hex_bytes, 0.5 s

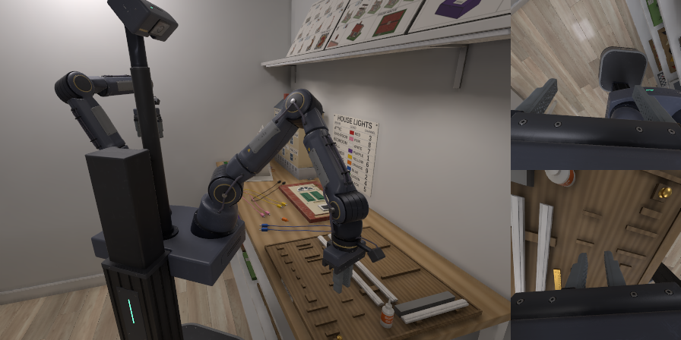R 210 520 585, 0 100 1, -81 1 -59, 24. L -495 241 1263, 0 100 0, 94 0 -34, 110. Base. Camera 1471, -1 32 95, 100 3 0

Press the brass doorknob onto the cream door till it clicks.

B40C457E47F77FEBE0C8A7FB8047FE800800800000800800800
